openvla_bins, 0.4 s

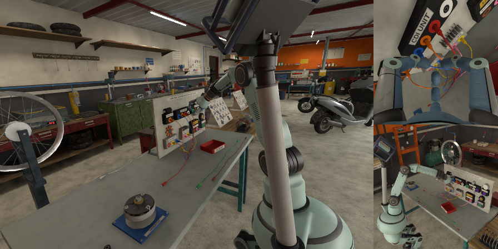R 37 -85 1200, -62 58 53, 66 75 -6, 22, tips 0 -19 133, 16 9 133, -17 9 133. Base. Camera 1333, -5 -96 -28

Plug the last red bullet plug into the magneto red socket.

105 164 67 130 83 98 41 128 128 128 128 128 128 128 128 128 128 128 128
